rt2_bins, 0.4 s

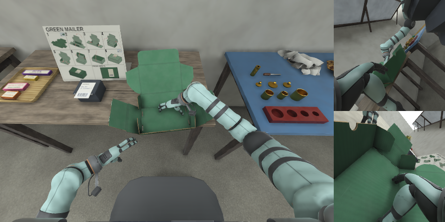R 502 -22 785, 1 2 -100, 19 98 2, 81, tips 12 -23 96, 18 100 98, 4 102 98. L 292 169 805, 39 -43 -81, -55 60 -58, 81, tips 13 19 98, 18 -95 100, 3 -96 101. Base. Head 0 48. Camera 141 1 1340, 56 0 -83, 0 -100 0

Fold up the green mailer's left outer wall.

0 128 128 128 128 128 128 0 128 128 128 128 128 128 128 127 128 143 76 135 127 126 108 4 128 122 131 128 135 129 128 138 129 128 128 128 128 128
